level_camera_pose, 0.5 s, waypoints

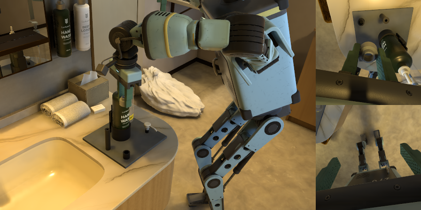R 35 356 1263, 0 100 0, -10 0 99, 110. L -69 534 830, -1 100 0, -56 -1 83, 30. Camera 755, 3 55 84, 100 -6 0
R509589566500600500490500599110 L483633458499600500444499583030

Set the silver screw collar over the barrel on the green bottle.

L481622467500600500401500513000
